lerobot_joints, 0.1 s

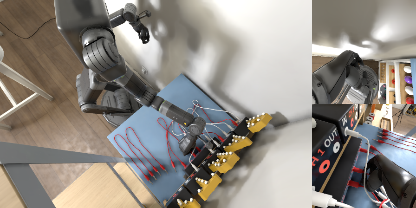R joints 22 9 49 75 -40 -87 119, 312 -618 9, 33 -28 -90, -91 -33 -24, 0, tips 17 41 105, 19 52 108, 6 45 63, -10 43 56, -22 42 51. L joints -15 12 -18 140 5 -100 89, 261 115 110, 3 -64 -77, -54 -66 53, 8, tips 18 -31 106, 18 -63 108, 7 -44 74, -10 -41 66, -21 -39 60. Torso joints 361. Base. Camera 76 -608 940, 13 33 -94, 95 -30 3
{"right_j1.pos": 22.1, "right_j2.pos": 8.8, "right_j3.pos": 49.1, "right_j4.pos": 75.4, "right_j5.pos": -40.1, "right_j6.pos": -87.5, "right_j7.pos": 119.2, "right_grip.pos": 0, "right_thumb_x.pos": 16.7, "right_thumb_y.pos": 41.1, "right_thumb_z.pos": 105.3, "right_index_x.pos": 19.1, "right_index_y.pos": 51.6, "right_index_z.pos": 108.1, "right_middle_x.pos": 6.4, "right_middle_y.pos": 44.7, "right_middle_z.pos": 62.6, "right_ring_x.pos": -10.1, "right_ring_y.pos": 43.0, "right_ring_z.pos": 55.8, "right_little_x.pos": -21.9, "right_little_y.pos": 41.9, "right_little_z.pos": 50.9, "left_j1.pos": -15.2, "left_j2.pos": 11.8, "left_j3.pos": -18.3, "left_j4.pos": 140.4, "left_j5.pos": 4.6, "left_j6.pos": -100.5, "left_j7.pos": 88.7, "left_grip.pos": 8, "left_thumb_x.pos": 17.5, "left_thumb_y.pos": -30.7, "left_thumb_z.pos": 106.3, "left_index_x.pos": 18.2, "left_index_y.pos": -63.0, "left_index_z.pos": 108.2, "left_middle_x.pos": 6.5, "left_middle_y.pos": -43.7, "left_middle_z.pos": 73.7, "left_ring_x.pos": -9.8, "left_ring_y.pos": -40.6, "left_ring_z.pos": 65.9, "left_little_x.pos": -21.3, "left_little_y.pos": -38.8, "left_little_z.pos": 59.5, "t1.pos": 361.5, "forward.pos": 0.0, "left.pos": 0.0, "turn_left.pos": 0.0}

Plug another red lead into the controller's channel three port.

{"right_j1.pos": 22.9, "right_j2.pos": 10.2, "right_j3.pos": 49.2, "right_j4.pos": 74.8, "right_j5.pos": -40.1, "right_j6.pos": -87.4, "right_j7.pos": 118.5, "right_grip.pos": 0, "right_thumb_x.pos": 21.1, "right_thumb_y.pos": 61.3, "right_thumb_z.pos": 90.7, "right_index_x.pos": 24.7, "right_index_y.pos": 30.6, "right_index_z.pos": 90.7, "right_middle_x.pos": 6.4, "right_middle_y.pos": 44.8, "right_middle_z.pos": 62.5, "right_ring_x.pos": -10.3, "right_ring_y.pos": 43.3, "right_ring_z.pos": 55.7, "right_little_x.pos": -21.4, "right_little_y.pos": 41.7, "right_little_z.pos": 51.3, "left_j1.pos": -15.5, "left_j2.pos": 11.9, "left_j3.pos": -18.2, "left_j4.pos": 140.6, "left_j5.pos": 4.6, "left_j6.pos": -100.3, "left_j7.pos": 88.7, "left_grip.pos": 8, "left_thumb_x.pos": 18.0, "left_thumb_y.pos": -30.7, "left_thumb_z.pos": 106.1, "left_index_x.pos": 18.2, "left_index_y.pos": -63.7, "left_index_z.pos": 108.2, "left_middle_x.pos": 6.5, "left_middle_y.pos": -43.0, "left_middle_z.pos": 73.7, "left_ring_x.pos": -9.9, "left_ring_y.pos": -40.3, "left_ring_z.pos": 65.2, "left_little_x.pos": -21.1, "left_little_y.pos": -38.8, "left_little_z.pos": 59.7, "t1.pos": 361.6, "forward.pos": 0.1, "left.pos": -0.1, "turn_left.pos": 0.0}
